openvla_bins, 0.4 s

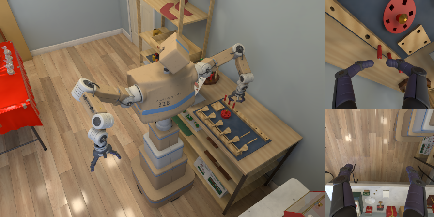R -293 282 1210, -2 69 72, 86 -35 36, 126, tips 0 -74 146, 0 74 147. L 586 -57 1889, 4 50 87, -97 -19 16, 26, tips 0 22 130, 0 -21 131. Base. Camera 1417, 2 -70 -72

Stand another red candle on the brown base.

128 128 128 128 128 128 255 128 128 128 128 128 128 128 130 130 128 128 128 49 128 126 128 128 129 128 128 128 128
